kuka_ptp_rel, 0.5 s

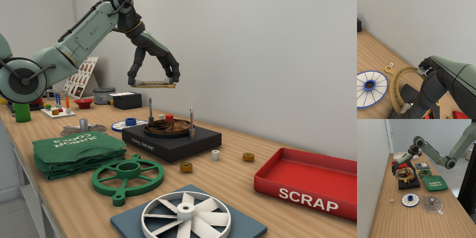R joints 5 28 104 -4 -95 4, 707 -49 186, 0 -1 -100, 98 -19 0, 115, tips 21 -26 140, 28 139 141, 5 138 143, -16 131 143. Torso joints 646. Base. Camera 81 -676 269, 75 62 -24, 63 -77 -2

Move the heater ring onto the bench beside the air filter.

PTP_REL {A1 -11.59, A2 6.66, A3 -12.28, A4 -6.89, A5 4.43, A6 9.72}
